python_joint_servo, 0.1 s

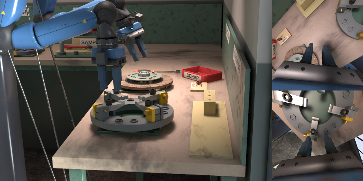R joints 8 -26 133 -2 -105 117, 271 -250 151, 3 -3 -100, 80 -59 4, 40. L joints -25 -14 125 1 -87 140, 400 67 178, 38 -18 -91, -85 -45 -27, 30. Torso joints 815. Base. Camera 228 -1557 511, 9 96 -28, 99 -10 -2
right.servo_j([0.148, -0.459, 2.324, -0.026, -1.832, 2.050])
right.gripper.move(0.040)
left.servo_j([-0.430, -0.240, 2.186, 0.010, -1.511, 2.440])
left.gripper.move(0.030)
torso.move(0.815)
base.move(0.000, 0.000, 0.000)

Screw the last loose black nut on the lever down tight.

right.servo_j([0.272, -0.390, 2.353, -0.058, -1.878, 1.924])
right.gripper.move(0.045)
left.servo_j([-0.430, -0.239, 2.184, 0.010, -1.510, 2.440])
